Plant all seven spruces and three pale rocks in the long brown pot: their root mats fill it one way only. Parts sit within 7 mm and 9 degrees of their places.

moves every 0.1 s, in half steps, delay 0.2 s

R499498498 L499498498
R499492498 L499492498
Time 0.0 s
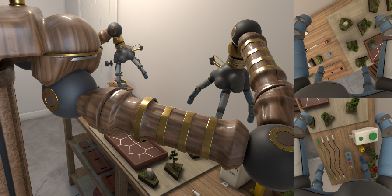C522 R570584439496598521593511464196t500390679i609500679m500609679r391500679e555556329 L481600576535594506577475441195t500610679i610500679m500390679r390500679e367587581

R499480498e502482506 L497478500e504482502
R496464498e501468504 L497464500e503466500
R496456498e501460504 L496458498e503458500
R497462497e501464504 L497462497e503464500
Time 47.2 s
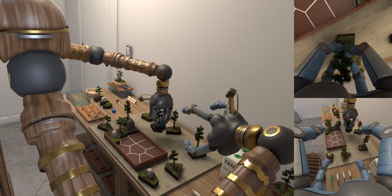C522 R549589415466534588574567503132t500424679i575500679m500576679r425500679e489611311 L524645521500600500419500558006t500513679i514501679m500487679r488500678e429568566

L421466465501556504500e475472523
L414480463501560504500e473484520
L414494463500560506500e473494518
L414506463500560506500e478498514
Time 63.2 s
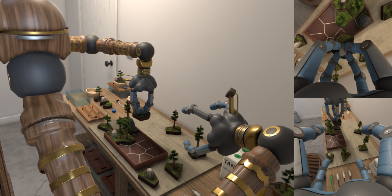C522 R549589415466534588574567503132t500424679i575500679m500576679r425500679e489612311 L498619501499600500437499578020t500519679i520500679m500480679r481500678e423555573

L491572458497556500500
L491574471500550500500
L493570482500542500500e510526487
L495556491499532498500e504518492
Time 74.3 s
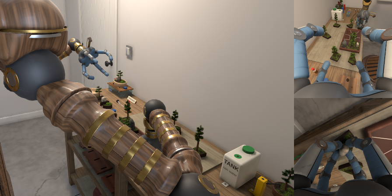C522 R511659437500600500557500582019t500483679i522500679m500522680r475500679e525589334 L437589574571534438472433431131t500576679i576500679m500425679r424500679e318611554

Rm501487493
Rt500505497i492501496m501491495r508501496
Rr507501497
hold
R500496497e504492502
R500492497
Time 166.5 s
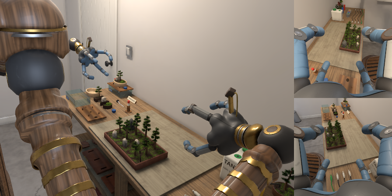C522 R549589415466534588575566503132t500424679i576500679m500576679r424500679e489601302 L437589574571534438472433431132t500576679i575500679m500424679r424500679e304590559

hold
hold
hold
hold
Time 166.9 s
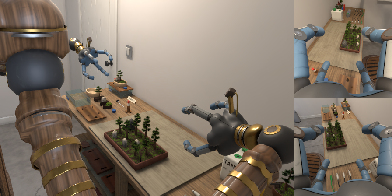C522 R549589415466534588575566503132t500424679i576500679m500576679r424500679e489601302 L437589574571534438472433431132t500576679i575500679m500424679r424500679e304590559

hold
hold
hold
hold
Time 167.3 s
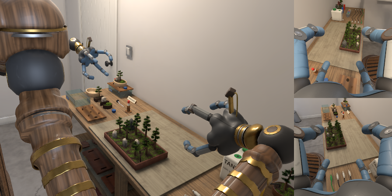C522 R549589415466534588575566503132t500424679i576500679m500576679r424500679e489601302 L437589574571534438472433431132t500576679i575500679m500424679r424500679e304590559

done
